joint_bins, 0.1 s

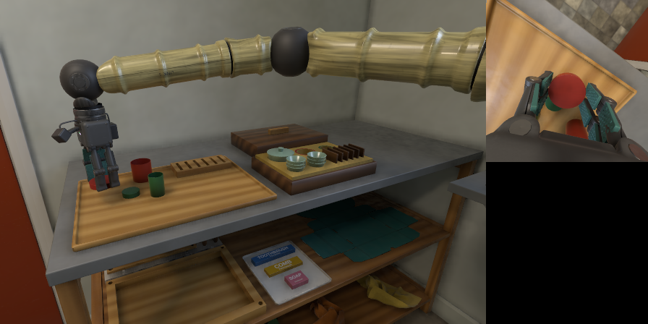R joints 94 20 78 63 98 83 -24, 953 -79 68, 0 0 -100, 91 -41 0, 60. Torso joints 597. Camera 380 364 349, 38 -85 -36, -92 -40 -1

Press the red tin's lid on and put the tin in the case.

131 134 128 130 129 130 124 113 128
